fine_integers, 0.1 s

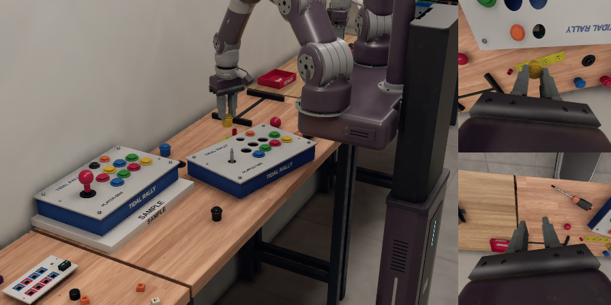R 256 -426 251, 0 0 -100, -26 97 0, 32. L 445 -19 118, 1 -1 -100, 46 89 0, 26. Base. Camera -471 1559 893, 45 -78 -44, -87 -50 -1
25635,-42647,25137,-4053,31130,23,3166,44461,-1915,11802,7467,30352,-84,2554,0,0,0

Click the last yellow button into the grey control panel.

25630,-42656,25146,-4049,31111,-5,3166,39191,-8,12558,7759,30404,36,0,-8,3,1
